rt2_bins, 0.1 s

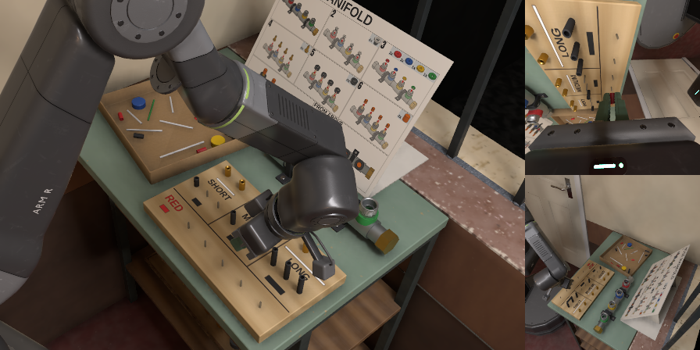R 446 -186 117, 6 53 -84, -97 24 8, 8. Base. Camera -67 -443 855, 63 29 -72, 47 -88 7

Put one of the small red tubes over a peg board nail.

0 121 116 123 141 123 131 255 128 128 128
